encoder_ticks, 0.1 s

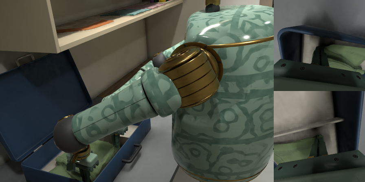R joints 63 20 -97 68 88 -75 -13, 473 -127 50, 2 0 -100, -100 1 -2, 4. L joints 67 19 -104 68 91 -69 -15, 472 118 51, 3 -2 -100, 100 -3 3, 2. Torso joints 448. Base. Camera -94 745 748, 41 -82 -39, -91 -41 -9
2762,2273,943,2818,3051,1198,1895,4,2807,2260,860,2824,3081,1260,1879,2,448,0,0,2048

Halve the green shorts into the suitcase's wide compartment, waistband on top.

2763,2272,942,2815,3051,1195,1896,24,2807,2253,859,2817,3082,1255,1882,24,448,0,0,2048
